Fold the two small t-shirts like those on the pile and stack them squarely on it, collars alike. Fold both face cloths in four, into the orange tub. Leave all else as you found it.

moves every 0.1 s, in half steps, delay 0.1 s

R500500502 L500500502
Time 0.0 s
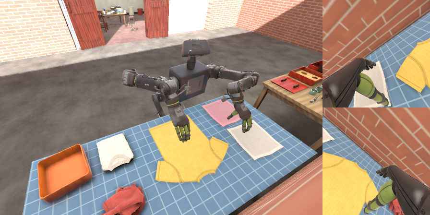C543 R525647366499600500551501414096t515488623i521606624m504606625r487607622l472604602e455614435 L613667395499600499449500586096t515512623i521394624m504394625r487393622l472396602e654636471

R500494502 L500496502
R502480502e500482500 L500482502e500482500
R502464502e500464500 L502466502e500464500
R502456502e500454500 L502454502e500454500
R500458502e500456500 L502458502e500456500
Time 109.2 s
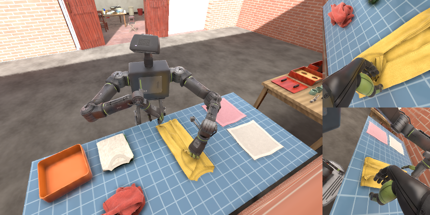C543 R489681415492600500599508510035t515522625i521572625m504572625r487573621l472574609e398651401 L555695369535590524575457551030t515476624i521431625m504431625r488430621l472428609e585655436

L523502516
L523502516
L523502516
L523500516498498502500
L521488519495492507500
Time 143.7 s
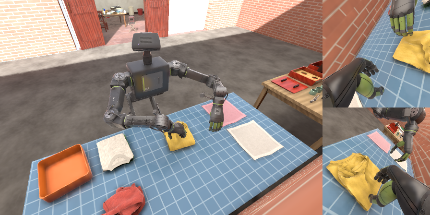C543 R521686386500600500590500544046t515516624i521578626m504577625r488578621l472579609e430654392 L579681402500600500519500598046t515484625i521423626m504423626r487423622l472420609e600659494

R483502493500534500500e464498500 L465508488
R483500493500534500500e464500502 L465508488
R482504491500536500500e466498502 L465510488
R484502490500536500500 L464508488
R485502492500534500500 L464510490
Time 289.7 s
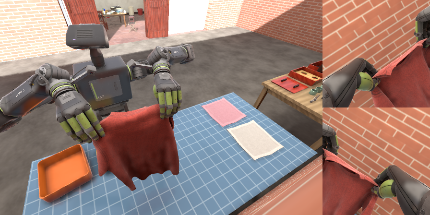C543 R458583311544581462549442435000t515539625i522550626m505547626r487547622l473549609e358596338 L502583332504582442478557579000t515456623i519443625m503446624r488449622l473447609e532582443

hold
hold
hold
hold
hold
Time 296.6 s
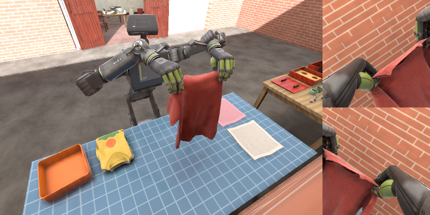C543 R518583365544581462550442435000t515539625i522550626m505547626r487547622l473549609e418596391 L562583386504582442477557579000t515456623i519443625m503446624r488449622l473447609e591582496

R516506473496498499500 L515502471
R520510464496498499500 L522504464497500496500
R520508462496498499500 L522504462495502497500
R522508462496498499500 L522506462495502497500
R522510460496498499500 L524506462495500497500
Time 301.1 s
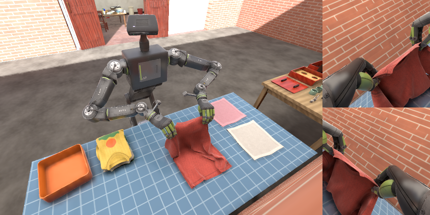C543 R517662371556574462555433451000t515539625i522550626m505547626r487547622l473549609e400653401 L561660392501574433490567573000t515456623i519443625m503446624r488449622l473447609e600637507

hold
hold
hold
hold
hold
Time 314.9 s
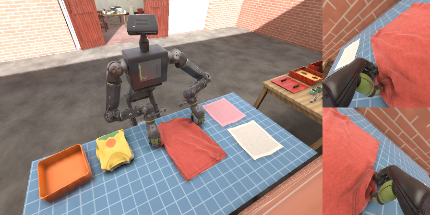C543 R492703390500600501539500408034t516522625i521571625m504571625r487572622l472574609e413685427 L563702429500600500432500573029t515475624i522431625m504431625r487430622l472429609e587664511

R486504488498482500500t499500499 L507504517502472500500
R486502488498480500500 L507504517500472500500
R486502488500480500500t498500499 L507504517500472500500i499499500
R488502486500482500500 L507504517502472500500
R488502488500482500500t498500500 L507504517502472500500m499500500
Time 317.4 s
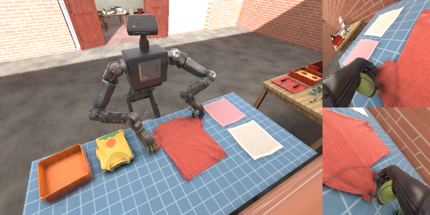C543 R482701379499600500582501442035t514521625i521571625m504571625r487572622l472574609e394673419 L568700442499600500400499504034t515478624i522428625m504429626r487428622l473426609e594650500

R500462502500488498500t501500500 L504456489500514500500i500499500e516450489
R500472502500486500500 L504466485500518500500i499501500e513458494
R503478506500484500500 L504472477500520500500i500502500e509468494
R510482509500482500500t500501500 L503474467500524500500
R514486512500478500500 L501474455500526500500i500501500
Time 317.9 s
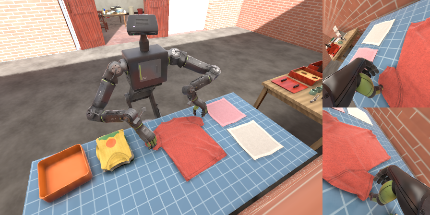C543 R483693381500600500589500454035t515521625i521571625m504571625r487573622l472574609e394669415 L570690436500600500402500522036t515478624i521428625m504428626r487428622l473426609e597639497

R517486515500476500500 L499476447500530500500
R520488521500474500500 L498480440500532500500
R522488523500472500500 L499482433500534500500
R522492525500470500500 L498484427500536500500
R524494524500468498500 L498488427498538502500
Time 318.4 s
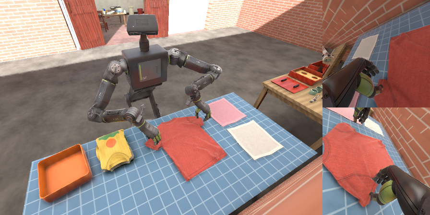C543 R489690386500600500598500478035t515522625i521571625m504571625r487573622l472574609e398668412 L569684419500600501414499550035t515478624i521428625m504428626r487428622l473426609e596636491

R524496524500468498500 L498492429498536502500
R522496523500470500500 L501496431498536500500
R520500521500470500500 L502498437498536498500
R519500519500472500500 L500502441498534500500
R517500519502472500500 L499504443500534500500
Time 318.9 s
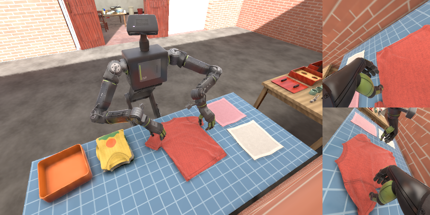C543 R495689391500600499600500507035t515522625i521571625m504571625r487573622l472574609e404667408 L570683401499600501435499576035t515478624i521428625m504428626r487428622l473426609e594635485

R517500519502472500500 L499504445500534500500
R517500517500472500500 L501504447498532500500
R517500517500474500500 L501504447498532500500
R515502518500474500500 L500506449498530500500
R515502516500476498500 L500508451498528500500
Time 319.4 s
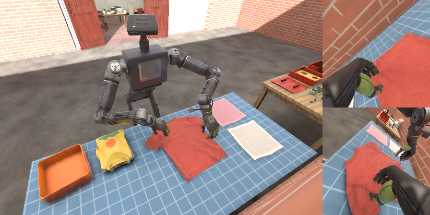C543 R500689396500600500595500532035t515522625i521571625m504571625r487573622l472574609e411666406 L570684385499600501462499592035t515478624i521428625m504428626r487428622l473426609e591635479

R515502516500476500500 L501510455498528500500
R513500516500478500500 L501510457498528500500
R512500514500480500500 L500510462500526500500
R510502512500480500500 L500510464500524500500
R510502511500482500500 L500512465498522500500
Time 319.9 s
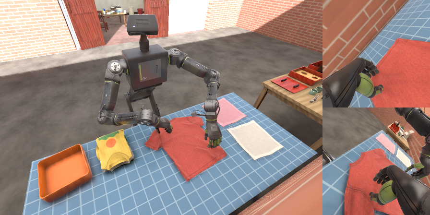C543 R503689400500600500586500551035t515522625i521571625m504571625r487573622l472574609e417666404 L570687373499600501486498599035t515478624i521428625m504428626r487428622l473426609e586635471

R508500511500484498500 L499512472498518500500
R503502508 L500508486
R501502504500498500500 L500502498500502498500
hold
hold
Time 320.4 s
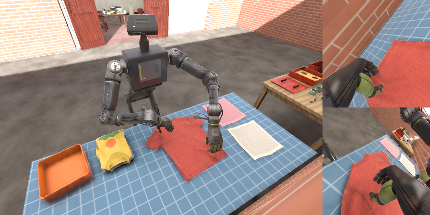C543 R505690401501600500582499557035t515522625i521571625m504571625r487573622l472574609e419665404 L570688369500600501494499600035t515478624i521428625m504428626r487428622l473426609e584636468

hold
hold
R498500502
L498500502
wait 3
B502501494
B505503479
B509506461
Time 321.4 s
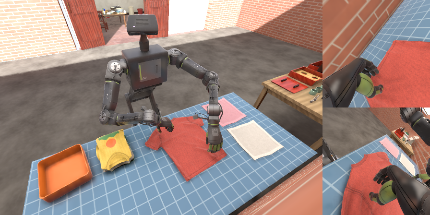C543 R504689400501600500583499556034t515522625i521571625m504572625r487573622l472574609e418665405 L569688368500600501495499600035t515478624i521428625m504428626r487428622l473426609e584636465

B513508447
B515509440
B515509439
B514509444
B511507455
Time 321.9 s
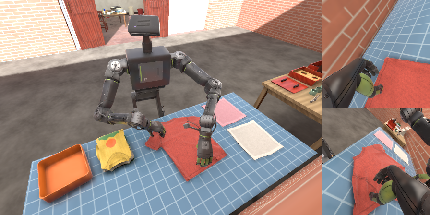C543 R489690390501600500593499538034t515522625i521571625m504571625r487573622l472574609e406665413 L547688345500600501516499599035t515478624i521428625m504428626r487428622l473426609e581636436

L501500504 B507504471
B503501488
hold
hold
hold
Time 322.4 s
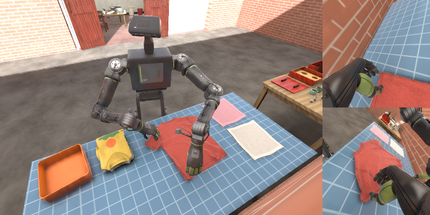C543 R484689388501600500595499531034t515522625i521571625m504571625r487573622l472574609e403665415 L538688339500600501523499597035t515478624i521428625m504428626r487428622l473426609e579636429

hold
hold
hold
R500502502 L500502502
R500512502e500512500 L500512502e500512500
R498528502e500528500 L500528502e500528500
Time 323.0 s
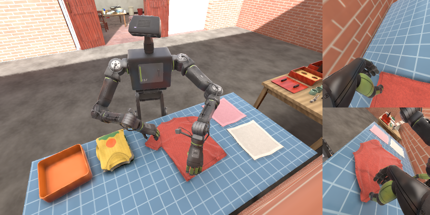C543 R484690388501600500595499531034t515522625i521571625m504571625r487573622l472574609e403666415 L538688339500600501523499597035t515478624i521428625m504428626r487428622l473426609e579637429

R498538502e500538500 L498538502e500538500
R500532502e500534498 L498532502e500534500
R500520502e500520498 L500518502
hold
L500498500
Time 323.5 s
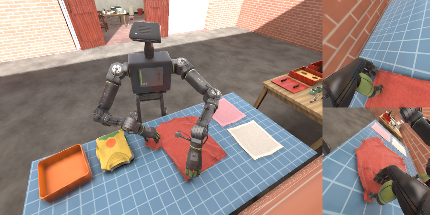C543 R484697388501600500595499531034t515522625i521571625m504571625r487573622l472574609e403673415 L538696339500600501523499597035t515478624i521428625m504428626r487428622l473426609e579644429

hold
hold
R498502500
R496506499500498500500 L499508496500504500500
R495510497500494500500 L500514490498506500500
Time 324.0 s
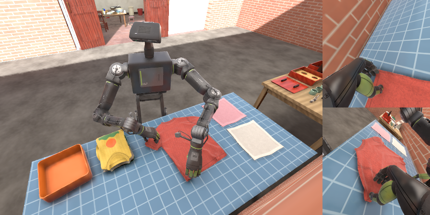C543 R483697387501600500595499532034t515522625i521571625m504571625r487573622l472574609e403673415 L538696338500600501524499597035t515478624i521428625m504428626r487428622l473426609e579644429

R493514497500492502500 L502514486498508500500
R493512497500492502500 L502512486498508500500
R496508499 L501508492
hold
hold
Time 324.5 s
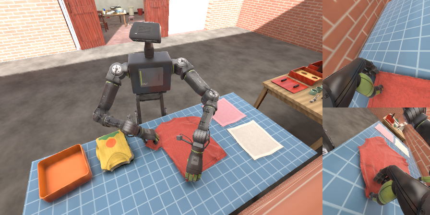C543 R482700386500600501593500536034t515522625i521571625m504571625r487573622l472574609e403673415 L538699335500600500529500596035t515478624i521428625m504428626r487428622l473426609e576645428

hold
R500506502 L500504502
R500516502498500498500 L500512502
R502522502 L500518502
R500524502 L498520502
R500522502 L498518502
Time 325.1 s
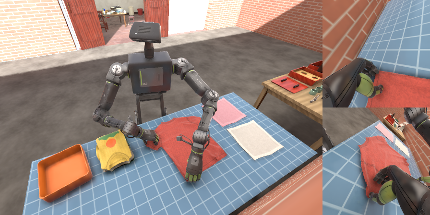C543 R483703386500600500593500536034t515522625i521571625m504571625r487573622l472574609e403674416 L538701335500600500529500596035t515478624i521428625m504428626r487428622l473426609e576647428

R500514502 L500514502
L500514502
R500510500i500501500
Rm501501500 L500512502
hold
Rm501501501 Lt501499500
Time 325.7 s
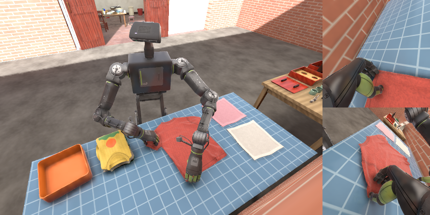C543 R483704386500600499593500536035t515522624i521572625m505571625r487573622l472574609e403674416 L538702335500600499529501596035t515479624i521429625m504429625r487428622l473426609e575647428

Rm500501501 Li500498500
hold
R500508502t500505500i500496500m499495500r500495500l500495500 L501512504t500495500i500503500m500504500r500505500l500505500
R503508504 L501510506
R505508503i500496500m500495500r500495500l500495500 L501510508t500495500m500504500r500505500l500505500
R505508505t500505500i500496500m500495500r500495500l500495500 L502510510t500495500i500504500m500504500r500505500l500505500
R505508505t500505500i500496500m500495500r500495500l500495500 L504510510t501495500m500504500r500505500l500505500
R507508505t500505500i500496500m500495500r500495500l501494500 L504510510t501495500i500504500m500504500r500505500l500505500
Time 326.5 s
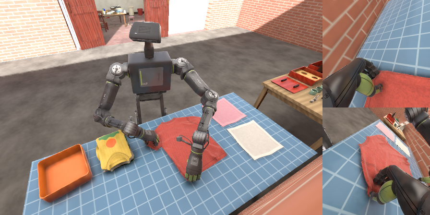C543 R484704387500600499593500536025t515525625i521566625m504565625r487566622l472567609e404675416 L538702336500600499529501596025t514474624i521433625m504434625r487435622l473433609e577647429

R507506503t500506500i500496500m500495500r500495500l501494500 L504510510t501495500i500504500m500504500r500506500l500505500
R507506503t500506500i500496500m500495500r500495500l500494500 L504510510t501495500m500504501r500506500l500505500
R505508503t500506499i500496500m500495500r500495500l500494500 L502510510t500495500i500504500m500504501r500506500l500505500
R505508505t500507499i500496500m500495500r500495500l500494500 L502512510t500495500i500504500m500504500r500506500l500505500
R505506505t501507500i500496500m500495500r500495500l500494500 L501510508t500495500i500504500m500505500r500506500l500505500
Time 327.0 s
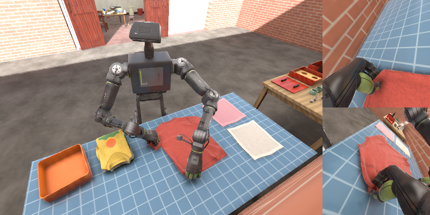C543 R485704387500600499593500536012t514531625i521560625m504557625r487558622l472558609e405675416 L539702337500600499529501596012t514467625i521438625m504441625r487444622l473441609e578647430

R507506503i500496500m500495500r500494500l500494500 L504510510t501495500i500504500m500504500r500506500l500505500
R505508503t501505500i500496500m500495500r500494500l500494500 Lt501494499i500504500m500504500r500506500l500505500
Rt500507499i500495500m500494499r500494500 Lt501494499i500504500m500504500l500506500
R500508502t500508499i500495500m500494499r501495500 Lt500495500i500504500m500504500
Rt500503500i500495500 Lt500495500i500505500m500504500
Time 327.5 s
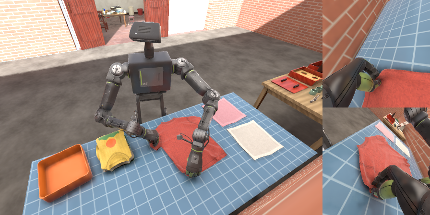C543 R486704388500600499593500536000t515537625i521554626m504551626r487549622l472549610e405675416 L539702338500600499529501596002t515462625i521443625m504447625r487452622l472449610e579647430

Rt500502499i500494499 Li500505500m500505500
Rt501509497i499496498 Lt500498499i500507499m500503500
Rt502522492i499490496m501494497 Li500508498m500500499
Rt504533486i498486493m501491495 Lt501494498i500505498m500502499
Rt504536483i498484492m501490495 Lt502482494i499507497m500505498
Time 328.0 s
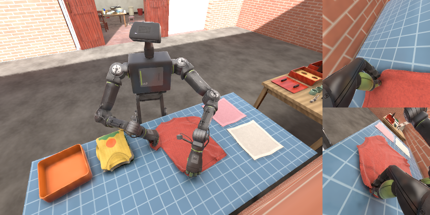C543 R486704388501600499593500536000t515537625i521550625m504549626r488547622l472549610e405675416 L539702338500600499529501596001t514464625i522448626m504448625r487452622l473451609e579647430

Lt503471489i498513495m500508497
Rt505536483i500482491 Lt505464483i498518492m501510495
Ri498482491
Rt504533484
L503512504
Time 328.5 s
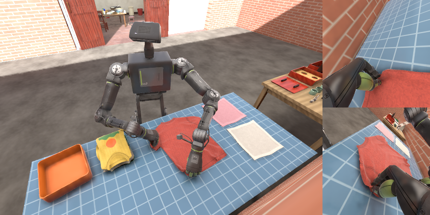C543 R486704388501600499593500536000t514541625i520553626m502548626r488546622l472549610e405675416 L539702338500600499529501596000t514462625i520447626m504448626r487452622l473451609e579647430

Ri499480491
R503502504500500502500 L503508506500502500500
R509494507499498504500 L505502507496506501500
R514484512497498507500 L508494509492508503500
R518476513497496509500 L508488511490510504500
R519474515498496511500 L508484511488512504500
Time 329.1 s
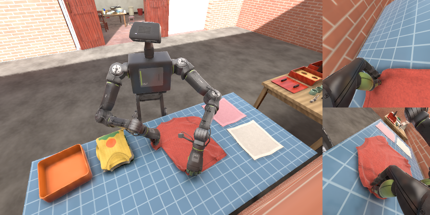C543 R489701390496600498592504538000t515541625i521553626m502548626r488546622l472549610e408673413 L540701339498600494534506594000t514462625i520447626m504448626r487452622l473451609e583648433

R521474515497496509500 L506484511489514506500
R523472516495496509500 L508486509489514506500
R523472518496494511500 L510488509488514504500t505465483
R525472518496494511500 L510488511488516504500
R528472520495494509500 L510490511488516504500
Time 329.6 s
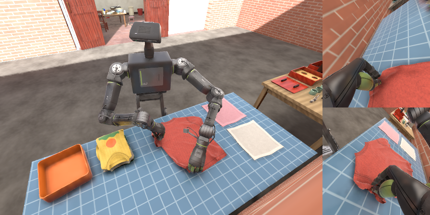C543 R495693394487599494590514542000t515541625i521553626m502548626r488546622l472549610e417669408 L543697341493598484546518587000t514462625i520447626m504448626r487452622l473451609e588649439

R528470522495494509500 L510490511488518504500
R530466521496494511500 L510492512488518504500
R532468523494492511500e538458475 L512494510487518504500
R533472525494492511500e534448472 L512498510487518504500
R533476525493492509500e535448476 L512500510488518504500
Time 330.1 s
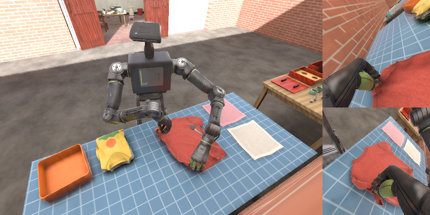C543 R503684399478597488585525547000t515541625i521553626m502548626r488546622l472549610e427659402 L545694344486595474559529575000t515461625i520447626m504448626r487452622l473451609e592651444

R533486525494492511500e537454482 L510502511488518504500
R535496527494492511500e540454485 L508502509487518504500
R535508527494492511500e543464491 L510506511487518506500
R535514525494492511500e546478498 L510504509489518506500
R533522525492492512500 L508506509489518506500
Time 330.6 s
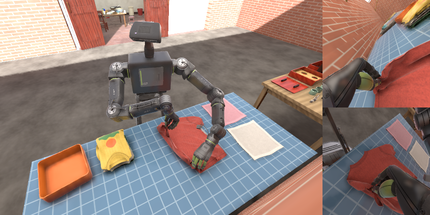C543 R512684405468593480577537551000t515541625i521553626m502548626r488546622l472549610e439649399 L548695346476591467569540561000t515461625i520447626m504448626r487452622l473451609e592657448

R533526525492490512500 L508504509487516506500
R533528525492492512500e545480505 L510506509489516506500
R530526523491492510500e543472503 L511506506491516506500
R526526522493494507500e539472504 L509506507491514508500
R524526520493494507500e537476506 L508508509491514508500
